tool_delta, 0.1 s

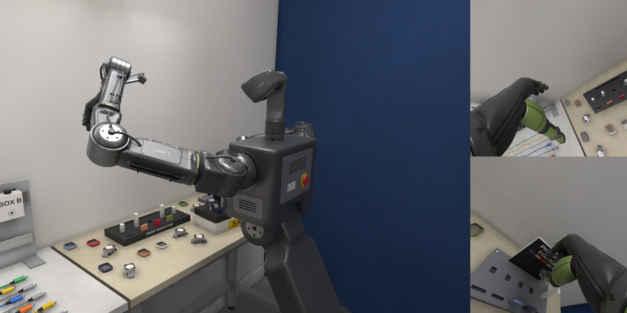R -58 484 1757, -10 94 32, -75 -28 59, 14, tips 15 26 125, 15 67 126, 7 43 74, -10 40 66, -22 39 60. L -422 194 1147, 0 100 0, 80 0 -60, 96, tips 15 12 123, 21 -106 124, 4 -106 125, -13 -107 122, -28 -104 102. Base. Camera 657, 1 23 97, 100 -3 0

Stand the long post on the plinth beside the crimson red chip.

R445501512500497500499t500500500i500500500m500500500r500500500l500500500 L500500500 B500500500
